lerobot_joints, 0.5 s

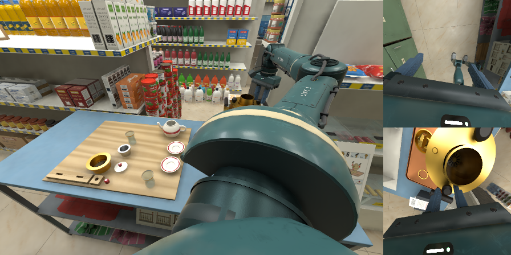R joints 70 113 -78 47 -81 90 -123, 66 -804 1056, 0 -1 -100, 85 -53 0, 31. L joints -35 126 35 95 118 -83 24, 452 369 1133, 0 0 -100, 0 -100 0, 110. Torso joints 443. Base. Head -63 38. Camera 69 -77 1384, 36 -70 -62, -89 -46 0
{"right_j1.pos": 69.9, "right_j2.pos": 112.8, "right_j3.pos": -77.5, "right_j4.pos": 47.3, "right_j5.pos": -80.5, "right_j6.pos": 90.3, "right_j7.pos": -122.7, "right_grip.pos": 28, "left_j1.pos": -34.5, "left_j2.pos": 125.7, "left_j3.pos": 35.3, "left_j4.pos": 94.5, "left_j5.pos": 118.4, "left_j6.pos": -83.5, "left_j7.pos": 23.8, "left_grip.pos": 100, "t1.pos": 443.2, "forward.pos": 0.0, "left.pos": 0.0, "turn_left.pos": 0.0, "pan.pos": -62.9, "tilt.pos": 38.0}

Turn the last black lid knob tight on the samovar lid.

{"right_j1.pos": 69.9, "right_j2.pos": 112.7, "right_j3.pos": -77.5, "right_j4.pos": 47.2, "right_j5.pos": -80.5, "right_j6.pos": 90.3, "right_j7.pos": -122.7, "right_grip.pos": 17, "left_j1.pos": -34.5, "left_j2.pos": 125.7, "left_j3.pos": 35.3, "left_j4.pos": 94.6, "left_j5.pos": 118.4, "left_j6.pos": -83.5, "left_j7.pos": 23.8, "left_grip.pos": 100, "t1.pos": 443.2, "forward.pos": 0.1, "left.pos": 0.0, "turn_left.pos": 0.0, "pan.pos": -62.8, "tilt.pos": 38.0}
